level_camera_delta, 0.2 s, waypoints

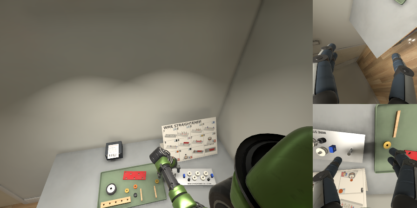R 80 943 449, 0 100 0, -98 0 -20, 111, tips 0 -65 146, 12 63 147, -12 63 147. L -427 734 90, -48 67 56, 44 74 -51, 126, tips 0 75 145, 12 -74 147, -12 -74 147. Base. Camera 1838, 0 63 77, 100 0 0

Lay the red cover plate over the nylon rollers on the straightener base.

R448502505500465500482t500511500i500490500m500489500 L500500500500500500500 B500500500
